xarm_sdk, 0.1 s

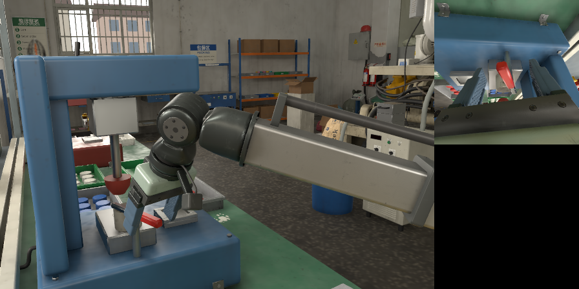R 768 -652 210, 15 -48 -87, 95 30 0, 75. Camera 934 -29 477, -43 -88 -21, -90 44 -3
arm.set_servo_cartesian([767.8, -652.2, 210.0, -179.8, 30.0, 107.6])
arm.set_gripper_position(674)

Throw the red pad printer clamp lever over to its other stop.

arm.set_servo_cartesian([761.5, -632.1, 246.0, -179.9, 30.0, 107.8])
arm.set_gripper_position(850)
